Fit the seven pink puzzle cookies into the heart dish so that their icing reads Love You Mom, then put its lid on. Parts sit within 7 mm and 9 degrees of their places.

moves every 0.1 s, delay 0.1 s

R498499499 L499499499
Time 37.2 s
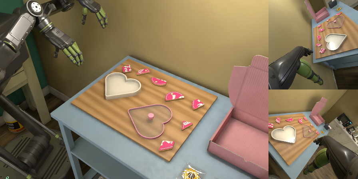C541 R430652477500600500595500468096t515488623i521606624m504606625r487607622l472604602e383622414 L446660564501600500405501532096t515512623i521394624m504394625r487393622l472396602e396657627

B500497503
B500490512
B501479524
L497497496 B502469535
R498499495 B503459545
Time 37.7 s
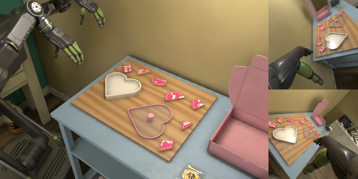C541 R430652477500600499596500473096t515488623i521606624m504606625r487607622l472604602e385622411 L442661565500600499404501527096t515512623i521394624m504394625r487393622l472396602e391657625

B504451554
B505445562
B506440568
B507437571
B507435574
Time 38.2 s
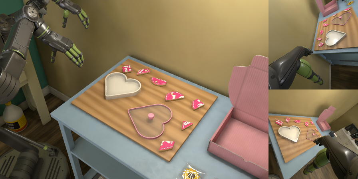C541 R430651471500600500600500496096t515488623i521606624m504606625r487607622l472604602e400622398 L421660559501600500400501505096t515512623i521394624m504394625r487393622l472396602e360657609

B507435575
B506436573
B506439569
B506443564
B505449558
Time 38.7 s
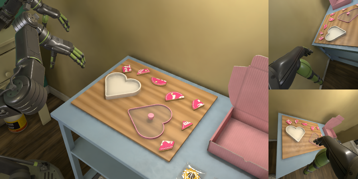C541 R432651465500600500597500524096t515488623i521606624m504606625r487607622l472604602e423622388 L399660547501600500403501477096t515512623i521394624m504394625r487393622l472396602e325657578

B503457549
B502466539
B502474529
B501484518
hold
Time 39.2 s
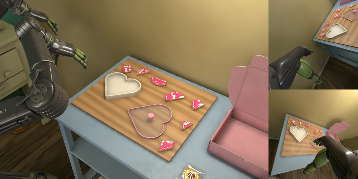C541 R434652462500600500592500539096t515488623i521606624m504606625r487607622l472604602e439622384 L389660538501600500408501462096t515512623i521394624m504394625r487393622l472396602e309657554

B502496501
B507490501
B511481502
B515473503
B519466504
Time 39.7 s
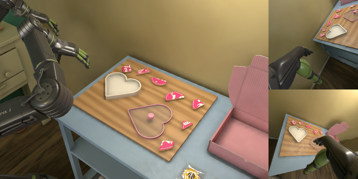C541 R438651460501600499592500539096t515488623i521606624m504606625r487607622l472604602e444622381 L392661535501600500408501461096t515512623i521394624m504394625r487393622l472396602e312657550

B523460505
B526455505
B528452506
B530448506
B532445506
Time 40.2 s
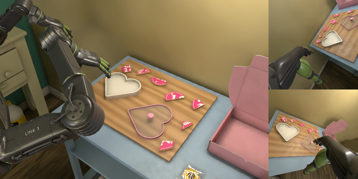C541 R460652444500600500591500541096t515488623i521606624m504606625r487607622l472604602e466622367 L413661519501600500409501459096t515512623i521394624m504394625r487393622l472396602e331657533

B534442507
B535441507
B535441507
B534442507
B532444506
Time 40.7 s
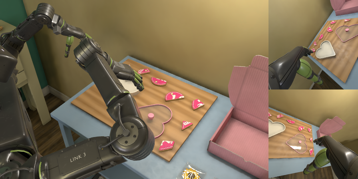C541 R487652427500600500590500543096t515488623i521606624m504606625r487607622l472604602e497622349 L438661500501600500410501457096t515512623i521394624m504394625r487393622l472396602e358657511

B531446506
B529450506
B527454506
B524459505
B520466504
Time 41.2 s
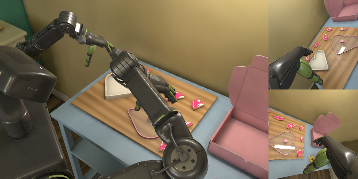C541 R516652409500600500589500546096t515488623i521606624m504606625r487607622l472604602e526622333 L465660481500600500411501455096t515512623i521394624m504394625r487393622l472396602e382657492

B516472503
B512479502
B508486502
B504493501
hold
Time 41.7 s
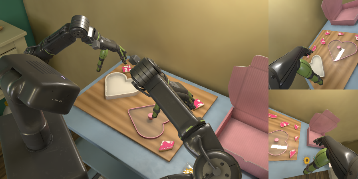C541 R528652402500600500588500547096t515488623i521606624m504606625r487607622l472604602e540622325 L476660474500600500411501454096t515512623i521394624m504394625r487393622l472396602e394656482

hold
hold
hold
hold
L501498497
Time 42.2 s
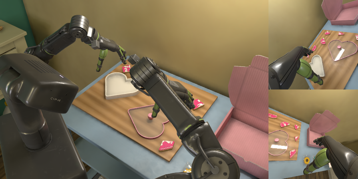C541 R527652403500600500588500547096t515488623i521606624m504606625r487607622l472604602e540622325 L476661474501600500411501454096t515512623i521394624m504394625r487393622l472396602e395657482

hold
hold
hold
Lm500503500
R500499498 Li498500500m500520498r500513502l500503502
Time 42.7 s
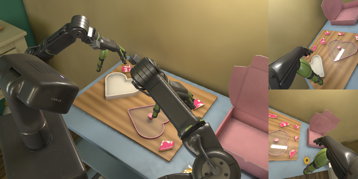C541 R527652403500600500588500547096t515488623i521606624m504606625r487607622l472604602e540622325 L476660474501600500411501454096t515512623i521394624m504394625r487393622l472396602e395657482

Li496500500m500547483r501546492l502524507
Li495500500m502556459r502561468l506556494
Lm502540454r502550450l507561465
Li498500500m502516467r501521456l504539454
Lr501505475l502510464
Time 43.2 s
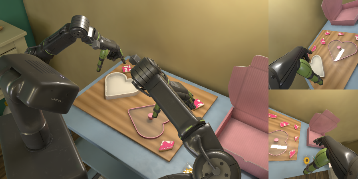C541 R528652403500600500588500547096t515488623i521606624m504606625r487607622l472604602e540622325 L476660474501600500411501454072t515512623i516396624m506455583r490459583l478459585e395657482

Lm500501495l500500488
R500499498 Lt500498501i499502501r501500496l501499494
R504495492e500495492 L506503500500496500500t500490501i500504501m500500499
R511490484e499489480 L515510502500491500500t500492501i500505501
R521487472e501492467 L528519505500483500500i500505501e532512505
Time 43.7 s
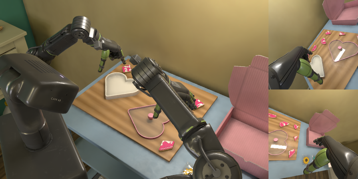C541 R529650401500600500588500547096t515488623i521606624m504606625r487607622l472604602e541621323 L478662475501600500413501450065t515508624i515400626m506457574r490460567l479461560e397657482

R529486461 L540527507500476500500i500501499e540509505
R535489454 L547531509501472500500e546505503
R539494449 L550535510501469500500e549504501
R540497447 L551536511501469499500t500500499e552503497
R539498447 L549535512501469500500e556504492
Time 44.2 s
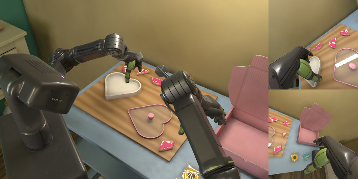C541 R545646381500600500588500547096t515488623i521606624m504606625r487607622l472604602e542623299 L499677479500600499442500419057t515503625i515407627m506456574r490459567l479461559e420662484

R539500447 L548534511501470500500t500497500i500494498e558509486
R539504448 L547533510501471499500t500489501i500502500m500500498r500500498l500500499e556512481
R535508453 L545533510500472499500t499500500i500496498m501500500r500500499l500500501
R529511461501500499500 L544532510500473500500t500503500m500500501l500500501
R520510473 L540529509501475500500m500500501r500500501l500500501
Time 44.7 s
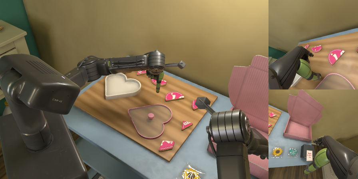C541 R568648351500600500588500547096t515488623i521606624m504606625r487607622l472604602e537633273 L528698486500600500499500400051t515498625i516409628m507456573r490459565l479461559e450667476

R511507485 L534525508501478499500
R504504493 L528521508500482499500
L521517506500486499500
L513512504500490499500t500492501i499500500m500500499r500500499l500500499
L506507502500494500500t500480501i500512501m500500497r500500497l501500497
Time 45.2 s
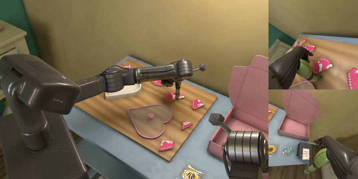C541 R574652344500600501588499547096t515488623i521606624m504606625r487607622l472604602e534637266 L545710489500600500533500406056t515502625i515407627m506456574r490460566l479461560e475666458

L502503501t501469499i501524501
Li501522500m500500497r500500497
L499500501t500518499i500485497m500500502r500500502l500500502
Lt499527500l500500502
Li499478497
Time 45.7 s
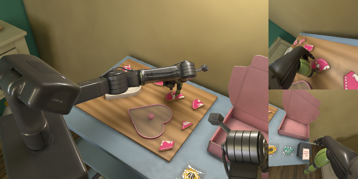C541 R573652344500600501588499547096t515488623i521606624m504606625r487607622l472604602e534637266 L547711490500600501536500407034t516486626i516418628m506456572r491460564l479461558e479665453

hold
Lm500500501
R497498500 L497498500
hold
L498499500500499499500
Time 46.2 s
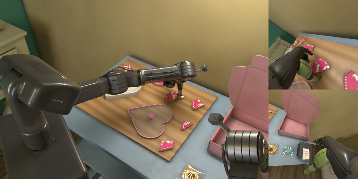C541 R573651344500600501588499547096t515488623i521606624m504606625r487607622l472604602e534637266 L546711490500600501536500407057t515502625i515404625m506456574r490460566l479461559e479665453

R498498501
L498499500500500500500
L498500500t500497500i500506500
L498507500t500489500i500513500
L498514500i500513500
L498513500t500490499i500512500
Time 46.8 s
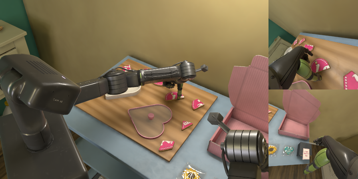C541 R573651344500600501588499547096t515488623i521606624m504606625r487607622l472604602e534637266 L546712490500600501537500407051t515499625i515410625m506456574r490460566l479461559e479666453

L498508500500501500500t500491499
L498503500t500490500i500505500
Lt500497500i500505500
Lt500499500i500504500m500500499
Lt500496499i501508499m500500497r500500498l500500498
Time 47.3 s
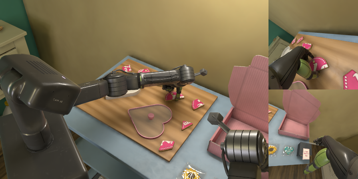C541 R573651344500600501588499547096t515488623i521606624m504606625r487607622l472604602e534637266 L546717490500600501536500407033t515487624i515421625m506456574r490460566l479461559e478668453

Lr500500497
Lt501492499i501508499m500500497l501500497
L498496500t501491500m500500497r500500497
L498491500m500500497r500500497l501499498
L493487503500501500500m500500497l500500498
L487485506501504500500m500500497r499500497l500500498
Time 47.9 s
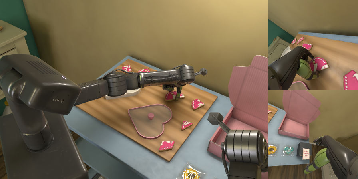C541 R573651344500600501588499547096t515488623i521606624m504606625r487607622l472604602e534637266 L546715490500600501536500407033t515487624i515423625m506456569r491460561l480461556e478667453

L476484511502507500500e472502530
L466483516503510500500t500492499m500500497r500499498l500499498
L455486521504513501500
L448490524504516501500
L446492525504517500500m500499499r499499499l500499499
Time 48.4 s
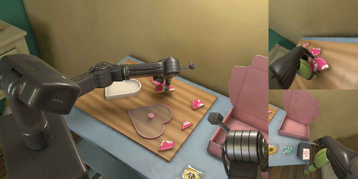C541 R573651344500600501588499547096t515488623i521606624m504606625r487607622l472604602e534637266 L532707497500600506521506402033t515487624i515423625m506456565r490459558l479460553e459669470

L446492524505517499500
L445492524505518499500e425489521
L444493525505518499500e422482514
L444496526505518498500
L445499525505517498500
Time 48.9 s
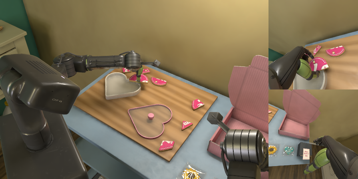C541 R573651345500600501588499547096t515488623i521606624m504606625r487607622l472604602e534637266 L502704511504599515487515402033t515487624i515423625m506455564r490458558l478459552e419666484

L451502522504515498500
L460505518503512498500
L473507512502508499500
L485505507502505499500
L493502503
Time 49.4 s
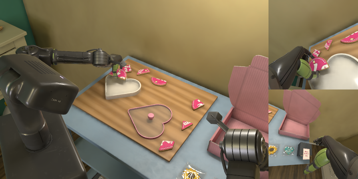C541 R572651345501600501588499547096t515488623i521606624m504606625r487607622l472604602e534637266 L478706522511598519463522410033t515487624i515423625m506455564r490458558l478459552e387653480

L498500500
hold
hold
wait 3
L500498498
hold
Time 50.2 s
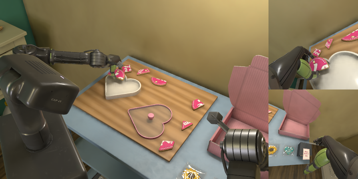C541 R573651345501600501588499547096t515488623i521606624m504606625r487607622l472604602e534637266 L477708523512597520462523411033t515487624i515423625m506455564r490458558l478459552e386652479

hold
hold
L499504499
L499509498500501500500
L499510498
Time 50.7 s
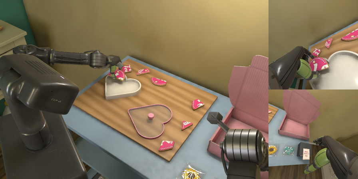C541 R573651345501600501588499547096t515488623i521606624m504606625r487607622l472604602e534637266 L477709523512597519461523411033t515487624i515423625m506455564r490458558l478459552e386652479

L499507499
L499505499
L500503499
hold
hold
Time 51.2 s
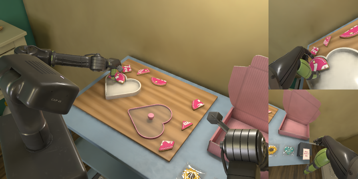C541 R573651345501600501588499547096t515488623i521606624m504606625r487607622l472604602e534637266 L477713523513597519461523411033t515487624i515423625m506455564r490458558l478459552e386653479

hold
L499499499t500496500i500504500
L499500499t500499500i500501500
L499500500t500502500i500498500
L500500501t500504500i500496500
L500499502t500507500i500492500m500501503r500500502l500500502
L501499503t500504500m500501505r500502503
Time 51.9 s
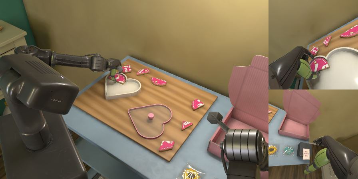C541 R573651345501600501588499547096t515488623i521606624m504606625r487607622l472604602e534637266 L477714523513597519461523411036t515489624i515421625m506455564r490458558l478459552e387653479

L501498503m500501507r500501506l501502505
L500498503m500500506l501502504
Lm500500505r500500504l500500503
Ll500500502
Lr500500502l500500502
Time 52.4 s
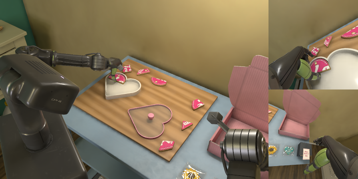C541 R573651345501600501588499547096t515488623i521606624m504606625r487607622l472604602e534637266 L477714525513597519461523411043t515493624i515414625m506456572r490460564l479461557e387654479

hold
Lt500499500i500501500
L499494498
L500490498500499500500
L505489501500496501500
L514491504498492501500
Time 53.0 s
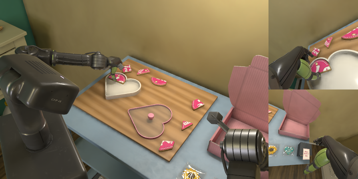C541 R573651345501600501588499547096t515488623i521606624m504606625r487607622l472604602e534637266 L478711525512597520462523410042t515492624i515415625m506457574r490460566l478461559e387654479

L526492510495486502500
L535494515494482503500
L542496517493478502500e570523507
L543498518492477502500e576515501
L540500516493478502500e576506495
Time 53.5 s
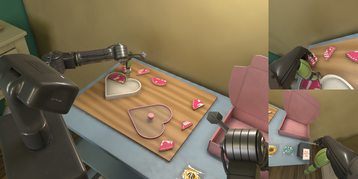C541 R573651345501600500588499547096t515488623i521606624m504606625r487607622l472604602e534637266 L495708533503599511492512401042t515492624i515415625m506457574r490460566l478461559e411665484

L534502513494481501500e568503489
L525504510496485500500e553499487
L517507508497489500500
L510505505499493500500
L505504502500497500500
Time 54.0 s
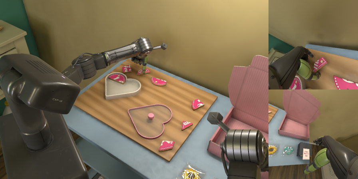C541 R573651345501600501588499547096t515488623i521606624m504606625r487607622l472604602e534637266 L510711539499600501521501402042t515492624i515415625m506457574r490460566l478461559e444665479

hold
hold
hold
L499506500500500499500t500488500i500512500
L500513501
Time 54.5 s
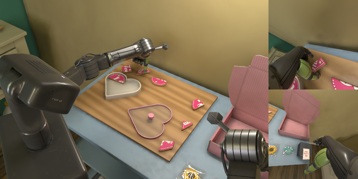C541 R573651345501600501588499547096t515488623i521606624m504606625r487607622l472604602e534637266 L511712539500600502522502403041t515492624i515415625m506457574r490460566l478461559e448665477

L500512500t500489500i500512500
L499507500t500491500i500512500
Lt500492500i500505500
R499499499 Lt500491500i500506500
Lt500500499
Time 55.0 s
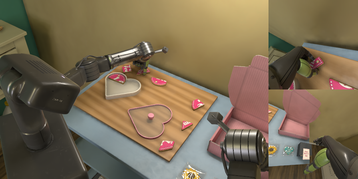C541 R573651345500600501588499547096t515488623i521606624m504606625r487607622l472604602e534637266 L511717540500600501522501403019t515477625i515430626m506457574r490460566l478461559e448668477

Lt500497499i501510498m500500498r500500498l501500498
Lm500500497r500500497
L499498499t501491499i501510498m500500497l501500497
L499495499t501490498m500500497r500500497
L498491498500501500500m500500497r500500497l501500498
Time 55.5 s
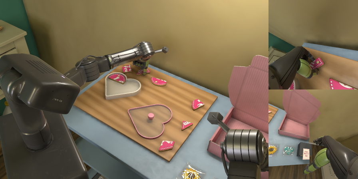C541 R573651345500600501588499547096t515488623i521606624m504606625r487607622l472604602e534637266 L511717540500600501522501403019t515479625i515433626m506456571r490460563l479461557e448668477

L496488496499505500500t501491498m500500497l500500498
L491486492498510499500m500500497r500500497l500500498
L484485485497519499500
L477485478495527500500t501492499m500500497r500499498l500499498
L473487473494534501500
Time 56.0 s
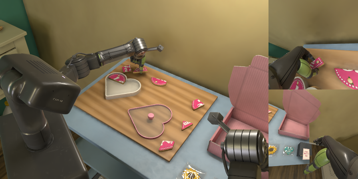C541 R573651345500600501588499547096t515488623i521606624m504606625r487607622l472604602e534637266 L506711535500600498500498400018t515478624i515433626m507456567r490460559l479460554e437667481

L471490470493538501500
L470492468492540502500m500499499r500499499l500499499e447486503
L471493467492540503500
L471494467493540504500
L471494468494540505500
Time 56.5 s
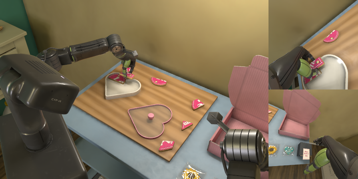C541 R573651345500600501588499547096t515488623i521606624m504606625r487607622l472604602e534637266 L490706518489599488435484425019t515478625i515433626m507456564r490458558l478459552e407662484

L471496467495540505500
L472499467496539506500
L476503471497534506500
L480506477498528505500
L486507484498519504500
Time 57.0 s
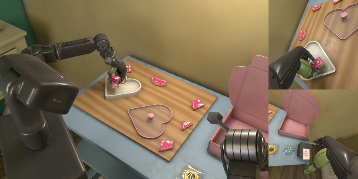C541 R573651345501600501588499547096t515488623i521606624m504606625r487607622l472604602e534637266 L474707501471596496406471485019t515478625i515433626m507455564r490458558l478459552e393656481

L492505490499511502500
L496502495
L498500498500501500500
hold
hold
L500503500
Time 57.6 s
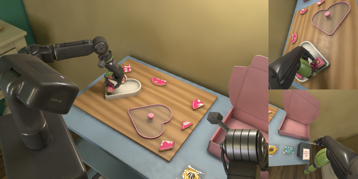C541 R573651345500600501588499547096t515488623i521606624m504606625r487607622l472604602e534637266 L471709498468595499405468499019t515478625i515433626m507455564r490458558l478459552e390655481

L500508500500499499500
L499509499
L499507499500500499500
L500505499
L500503499
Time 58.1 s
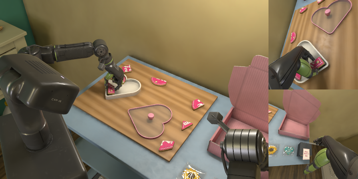C541 R573651345501600501588499547096t515488623i521606624m504606625r487607622l472604602e534637266 L471713498469595499405469499019t515478625i515433626m507455564r490458558l478459552e390655481

L500501499
hold
hold
L499499499t500494499i501506499r500499500
L499500499t500498500i500502500r500499500
L498499499t500501500i500499500r500501500
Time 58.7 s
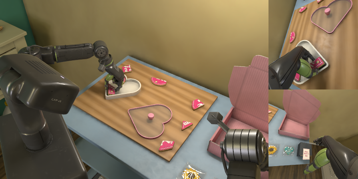C541 R573651345501600501588499547096t515488623i521606624m504606625r487607622l472604602e534637266 L471714498470595499405470499019t515478625i515433626m507455564r490458558l478459552e390655481

L497497499t500503500i500497500r500501500
L495497499t500505500i500495500
L493498499t500507500i500491499m500501504r500500503l500500502
L492499499t500502500i500494499m500500506r500500504l500500503
L493499499t500499500m500500506r500501503l501502505
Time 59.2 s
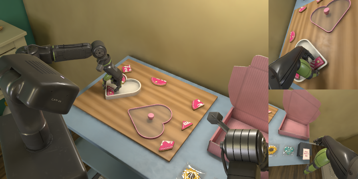C541 R573651345501600501588499547096t515488623i521606624m504606625r487607622l472604602e534637266 L469714498470595499405470499029t515484625i515426626m507456566r490459559l478459553e388654480

Lm500500506r500500502l500501503
Lr500500502
Lr500500502l500500502
Lm500500502r500500502
L499498499t500506500i501494500r500500502
L499494499t500517500i501483500r500500502l501500501
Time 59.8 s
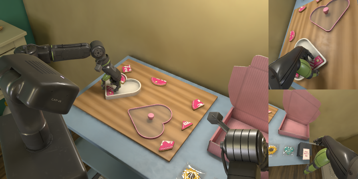C541 R573651345500600501588499547096t515488623i521606624m504606625r487607622l472604602e534637266 L468714498470595499405470499028t515482625i515424625m507456574r490459563l478460558e387653479

L500489499500499500500i500484500
L508487502500494499500r500501502
L518487505501488497500l500501501
L530489509501481495500
L540490513502474494500
